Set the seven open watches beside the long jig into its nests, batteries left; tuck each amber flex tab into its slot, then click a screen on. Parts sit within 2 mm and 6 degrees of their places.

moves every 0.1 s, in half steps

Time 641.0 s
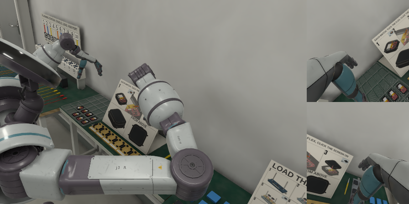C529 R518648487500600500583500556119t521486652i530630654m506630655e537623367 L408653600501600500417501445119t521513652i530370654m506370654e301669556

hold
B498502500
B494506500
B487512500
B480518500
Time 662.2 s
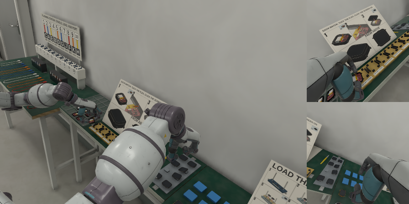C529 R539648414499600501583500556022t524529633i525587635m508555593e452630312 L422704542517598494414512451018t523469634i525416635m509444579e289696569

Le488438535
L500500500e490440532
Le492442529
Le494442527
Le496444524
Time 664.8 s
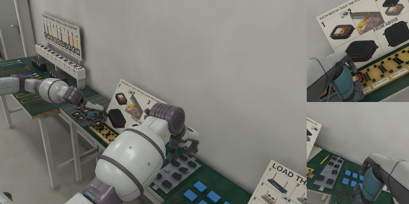C529 R539648414499600501583500556022t524529633i525587635m508555593e452630312 L432709543512599491429502429018t524469634i525416635m509444579e303670582

L500516500
L500516500500498500500
L500514500
L500512500
L500510500t501494498i501506498
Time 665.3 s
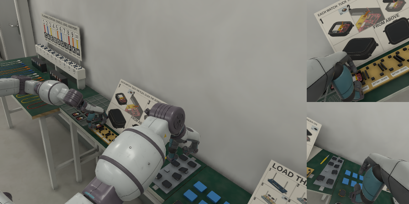C529 R539648414499600501583500556022t524529633i525587635m508555593e452630312 L432713543512599492430502428018t524469634i525416635m509444579e303672581

Lt500498499i500502499
Lt500501500i500499500
hold
Lt500502500i500499500
Lt500502500i500498500
Lt500503500i500497500
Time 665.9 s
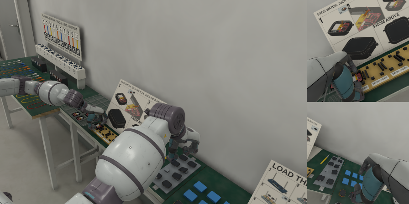C529 R539648414499600501583500556022t524529633i525587635m508555593e452630312 L432714543512599492430503428021t524471634i525415635m509444579e303672581

Lt500502500m500500501
Lt501500500m500501507
Lt500499500m500500507
Lm500500507
Lm500500507
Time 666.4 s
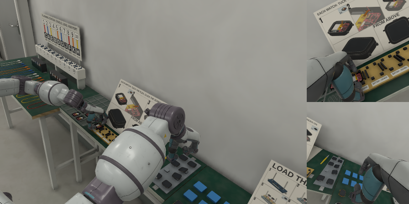C529 R539648414499600501583500556022t524529633i525587635m508555593e452630312 L432714543512599492430503428022t524471634i525413635m509445587e303672581

Lm500501506
L500498500t500501500i499498500m500501505
L500482500t500505500i499495500e501486506
L499462502500502500500m500500501
L491452506498512499500
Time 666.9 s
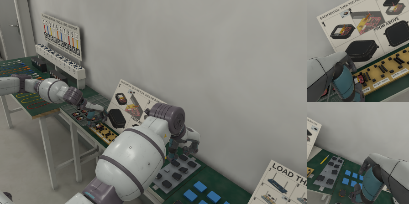C529 R539648414499600501583500556022t524529633i525587635m508555593e452630312 L432709543512599492429503430028t524475634i524408635m509446593e303669582

L480456511498522499500
L474472516497530501500
L472490520496534499500
L472500520496536499500
L470504519496536499500e436470505
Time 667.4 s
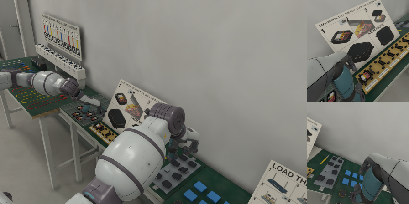C529 R539648414499600501583500556022t524529633i525587635m508555593e452630312 L425704547509599487413502450029t524476634i524408635m509446593e290662584

L470502519496536499500
L469500520496536499500
L469502520496536499500
L469502520496536499500
L470502519494536501500
